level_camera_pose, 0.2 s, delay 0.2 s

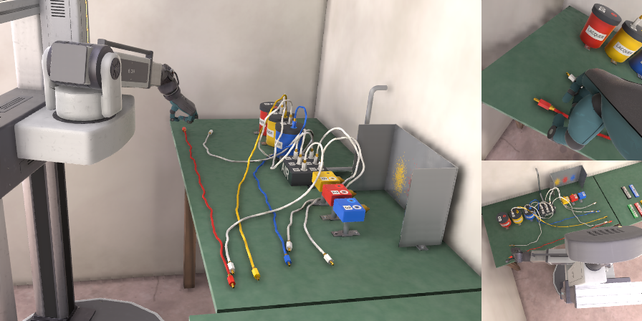R -190 675 1995, -19 96 23, 97 14 20, 8, tips 18 29 104, 18 67 105, 7 36 87, -8 32 78, -18 32 70. Base. Camera 1518, 2 38 93, 100 -5 0
R453669749481596523597514520008t500500500i500500500m500500500r500500500l500500500 B500500500

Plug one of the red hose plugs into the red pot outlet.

R454678754482595524597513519008
